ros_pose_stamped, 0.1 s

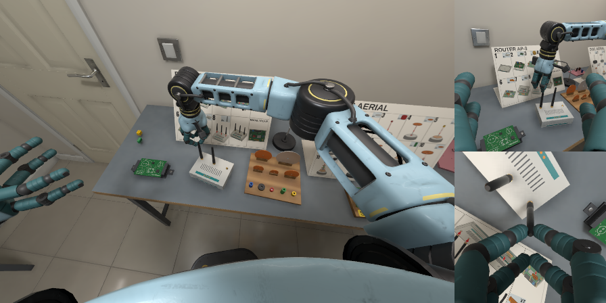R 521 46 998, 7 3 -100, -35 94 0, 3, tips 19 -9 131, 19 10 131, -19 6 131, -19 -7 131. L 339 303 1181, 71 -70 -7, -70 -71 7, 112, tips 19 66 131, 19 -66 131, -19 -66 131, -19 66 131. Base. Camera 125 -9 1455, 57 -8 -81, -14 -99 0
right_pose: {position: {x: 0.5209, y: 0.0464, z: 0.9984}, orientation: {x: -0.178, y: 0.983, z: 0.009, w: 0.038}}
right_gripper: {position: 0.0033}
right_thumb: {thumb_x: 0.0186, thumb_y: -0.0093, thumb_z: 0.1311}
right_index: {index_x: 0.0186, index_y: 0.0102, index_z: 0.1313}
right_middle: {middle_x: -0.0186, middle_y: 0.0057, middle_z: 0.1309}
right_ring: {ring_x: -0.0186, ring_y: -0.0072, ring_z: 0.1308}
left_pose: {position: {x: 0.3394, y: 0.3025, z: 1.1805}, orientation: {x: 0.686, y: -0.256, z: 0.620, w: 0.282}}
left_gripper: {position: 0.1117}
left_thumb: {thumb_x: 0.0186, thumb_y: 0.0661, thumb_z: 0.1310}
left_index: {index_x: 0.0186, index_y: -0.0661, index_z: 0.1310}
left_middle: {middle_x: -0.0186, middle_y: -0.0661, middle_z: 0.1310}
left_ring: {ring_x: -0.0186, ring_y: 0.0661, ring_z: 0.1310}
base: {forward: 0.0000, left: 0.0000, turn_left: 0.000}

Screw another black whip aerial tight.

right_pose: {position: {x: 0.5220, y: 0.0396, z: 0.9987}, orientation: {x: 0.014, y: 0.999, z: 0.001, w: 0.038}}
right_gripper: {position: 0.0014}
left_pose: {position: {x: 0.3393, y: 0.3027, z: 1.1805}, orientation: {x: 0.686, y: -0.256, z: 0.620, w: 0.281}}
